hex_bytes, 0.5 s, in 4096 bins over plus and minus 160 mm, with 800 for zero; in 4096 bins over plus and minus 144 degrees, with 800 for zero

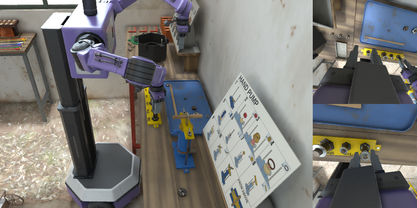R 17 853 1049, 1 100 0, 35 -1 -94, 31. L 149 661 1384, 0 100 0, 9 0 -100, 36. Base. Camera 931, 1 62 79, 100 -2 0

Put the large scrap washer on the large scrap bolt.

7FF7FC8BE800800800BBB8008008008008008009CA800800800
